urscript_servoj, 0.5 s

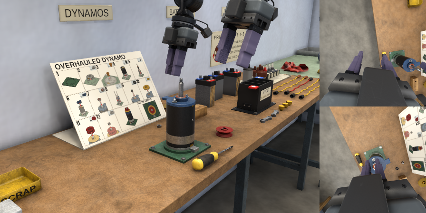R joints 57 16 -102 91 -51 -40 115, 381 19 260, 21 17 -96, 61 -79 0, 17. L joints 3 52 -74 131 60 -85 49, 265 238 327, 31 18 -94, 50 -87 0, 56. Torso joints 774. Base. Camera 424 893 427, 0 -95 -30, -100 1 -1
servoj([0.9981, 0.2753, -1.7887, 1.5927, -0.8968, -0.6914, 2.0073]) # right
rq_move(210) # right
servoj([0.0513, 0.9046, -1.2940, 2.2838, 1.0503, -1.4863, 0.8546]) # left
rq_move(103) # left
set_torso([0.774])
set_base([0.000, 0.000, 0.0000])

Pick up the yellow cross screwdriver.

servoj([0.9961, 0.2724, -1.7891, 1.5912, -0.8963, -0.6919, 2.0082]) # right
servoj([0.0491, 0.9086, -1.2947, 2.2860, 1.0515, -1.4851, 0.8545]) # left
set_base([-0.025, 0.025, 0.0393])
